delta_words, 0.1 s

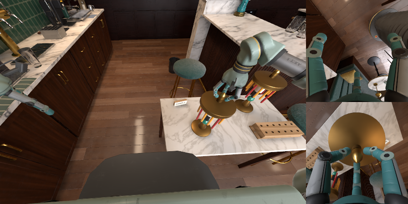R 350 414 393, 0 100 0, -43 0 90, 35, tips 0 -25 147, 22 13 147, -22 12 146. L -416 300 208, 0 100 0, 100 0 6, 142, tips 0 82 147, 71 -41 147, -71 -41 147. Base. Camera 760, 0 76 64, 100 0 0

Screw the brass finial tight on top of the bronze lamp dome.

R right 0 ccw 27 open 1t500500500i500500500m500499499 L right 0 B500500500
